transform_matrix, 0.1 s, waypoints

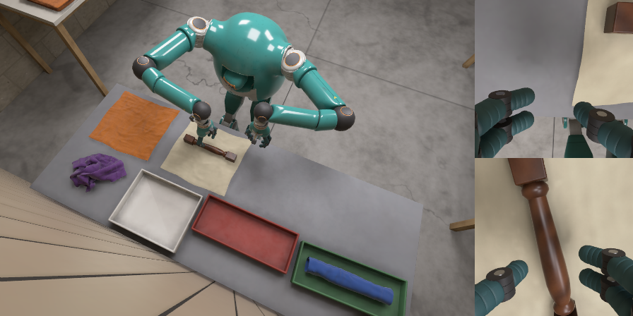R 460 -18 83, 0 0 -100, -98 18 0, 45, tips 0 -32 145, 12 30 147, -12 30 147. L 382 204 109, 0 0 -100, -2 -100 0, 34, tips 0 26 145, 12 -25 146, -12 -25 146. Base. Camera 929 320 1116, -39 -15 -91, -40 91 2
right matrix: -0.176 -0.984 0.000 0.460 -0.984 0.176 -0.001 -0.018 0.001 -0.001 -1.000 0.083; gripper: 0.045; thumb: 0.000 -0.032 0.145; index: 0.012 0.030 0.147; middle: -0.012 0.030 0.147
left matrix: 1.000 -0.017 -0.004 0.382 -0.017 -1.000 -0.004 0.204 -0.004 0.004 -1.000 0.109; gripper: 0.034; thumb: 0.000 0.026 0.145; index: 0.012 -0.025 0.146; middle: -0.012 -0.025 0.146
base: 0.000 0.000 0.000

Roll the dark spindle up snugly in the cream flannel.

right matrix: -0.255 -0.967 -0.001 0.456 -0.967 0.255 -0.002 -0.022 0.002 0.000 -1.000 0.085; index: 0.012 0.031 0.146
left matrix: 1.000 -0.008 -0.005 0.380 -0.008 -1.000 -0.005 0.196 -0.005 0.005 -1.000 0.102; gripper: 0.033; thumb: 0.000 0.027 0.145
base: 0.000 0.001 0.001
